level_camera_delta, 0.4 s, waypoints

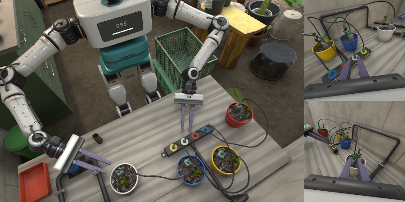R -216 662 128, 87 42 -27, -29 0 -96, 23. L 115 732 303, -11 51 -85, -99 -1 12, 23. Camera 804, -5 84 54, 100 6 0

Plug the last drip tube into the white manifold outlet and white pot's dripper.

R430480510502500508500 L520460560500500500500
